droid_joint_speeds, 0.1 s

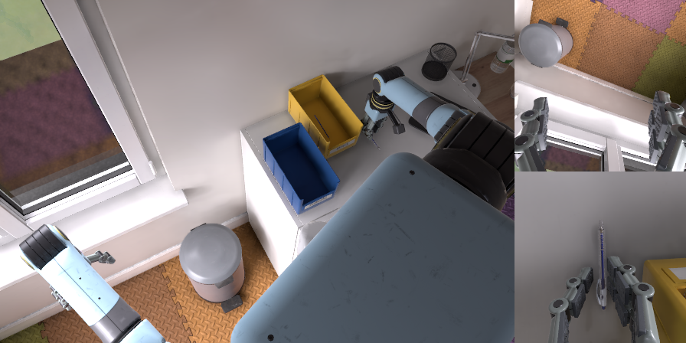R joints 3 42 53 47 -66 -6, 302 -615 24, -1 0 -100, 35 94 0, 18. L joints 24 0 80 0 -104 0, 502 241 171, 0 0 -100, 0 100 0, 104. Torso joints 589. Camera 33 167 1171, 33 -34 -88, -74 -68 -2

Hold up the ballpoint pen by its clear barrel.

[0.04, -0.05, -0.09, -0.04, 0.05, -0.04, 0.83, 0.00, 0.00, 0.00, 0.00, 0.00, 0.00, 0.00, 0.000]
